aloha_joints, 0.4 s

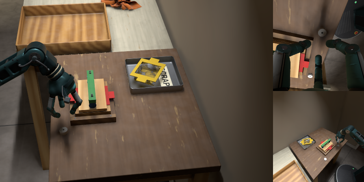R joints 28 0 117 -14 -80 -160, 375 -186 96, 0 1 -100, -64 77 0, 41, tips 0 -29 153, 25 15 152, -25 14 152. Torso joints 796. Base. Camera -142 -1124 1061, 52 56 -64, 75 -66 2
[0.491, -0.003, 2.048, -0.243, -1.392, -2.792, 0.28, 0.000, -0.029, 0.153, 0.025, 0.015, 0.152, -0.025, 0.014, 0.152, 0.796, 0.000, 0.000, 0.000]

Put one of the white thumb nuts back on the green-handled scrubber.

[0.525, -0.043, 2.007, -0.232, -1.309, -2.795, 0.29, 0.000, -0.029, 0.153, 0.026, 0.014, 0.152, -0.025, 0.015, 0.153, 0.796, 0.000, 0.000, 0.000]
